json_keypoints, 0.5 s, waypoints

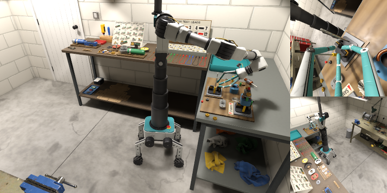R 454 -131 935, -74 21 -64, 62 -18 -77, 25, tips 0 -19 199, 16 9 199, -17 10 200. Base. Camera 22 -1445 1658, -9 83 -54, 100 9 -2
{"arm": {"points": [542.2, -157.0, 1011.4, 439.7, -127.5, 952.0, 467.6, -135.5, 917.1], "thumb": [0.0, -18.9, 199.2], "index": [16.5, 9.3, 199.4], "middle": [-16.9, 9.6, 199.5]}, "base": [0.0, 0.0, 0.000]}

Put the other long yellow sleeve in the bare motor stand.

{"arm": {"points": [557.5, -121.8, 1100.3, 460.3, -94.4, 1029.8, 499.8, -106.0, 992.6], "thumb": [0.0, -23.9, 199.2], "index": [21.5, 12.2, 199.4], "middle": [-20.7, 12.5, 199.5]}, "base": [0.0, 0.5, 0.000]}
